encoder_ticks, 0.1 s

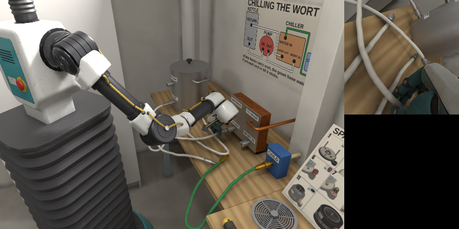R joints 15 35 75 68 -65 -85, 500 -404 50, 32 -11 -94, 45 89 5, 5, tips 17 35 125, 26 55 127, 8 56 127, -10 41 65, -21 39 59. Torso joints 405. Base. Camera -386 -807 726, 69 52 -51, 58 -82 -5
2221,2441,2906,2823,1312,1085,5,17,35,125,26,55,127,8,56,127,-10,41,65,-21,39,59,405,0,0,2048

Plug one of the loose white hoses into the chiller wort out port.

2259,2439,2858,2829,1302,1050,0,20,74,105,19,34,117,5,34,114,-10,41,62,-20,39,56,405,0,0,2048
